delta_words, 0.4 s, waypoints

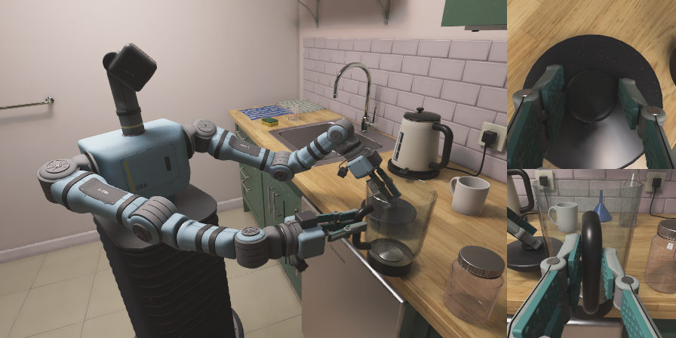R 187 392 518, 94 6 32, 32 -1 -95, 18. L 349 464 721, 52 77 -38, -59 0 -81, 49. Camera 545, -3 43 90, 100 7 0

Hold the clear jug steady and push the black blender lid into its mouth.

R right 0 tipaway 0 close 18 L left 4 up 160 away 1 cw 6 close 13
